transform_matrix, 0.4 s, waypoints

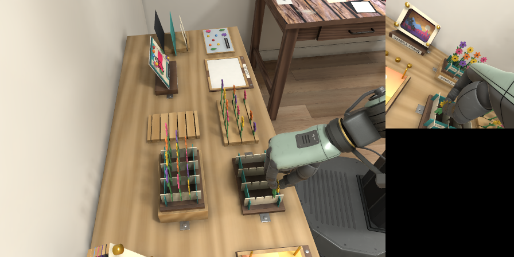R 438 370 112, 12 2 -99, 99 9 12, 0, tips 20 48 148, 22 64 150, 8 54 76, -13 51 67. Base. Camera 532 702 658, 18 -63 -75, -98 -21 -6
matrix: -0.091 0.989 0.119 0.438 0.996 0.090 0.021 0.370 0.010 0.120 -0.993 0.112; gripper: 0.000; thumb: 0.020 0.048 0.148; index: 0.022 0.064 0.150; middle: 0.008 0.054 0.076; ring: -0.013 0.051 0.067
base: 0.000 0.000 0.000

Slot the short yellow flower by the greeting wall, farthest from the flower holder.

matrix: -0.099 0.988 0.122 0.438 0.995 0.096 0.028 0.369 0.016 0.125 -0.992 0.100; thumb: 0.021 0.062 0.144; index: 0.024 0.051 0.145; ring: -0.013 0.050 0.068
